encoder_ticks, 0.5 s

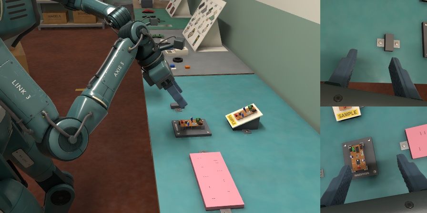R joints 27 8 -37 109 -1 -101 -136, 505 -92 142, 57 -7 -82, -13 -99 -1, 70. L joints 63 53 -82 116 -140 62 56, 502 170 133, 57 -17 -81, -28 -96 1, 50. Torso joints 451. Base. Camera 279 -791 494, 21 86 -46, 97 -23 1
2358,2142,1627,3290,2033,904,499,70,2761,2646,1117,3368,454,2748,2686,50,451,0,0,2048

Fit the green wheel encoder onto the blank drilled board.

2351,2155,1631,3326,2040,880,496,70,2761,2646,1117,3369,454,2749,2687,50,451,0,0,2048
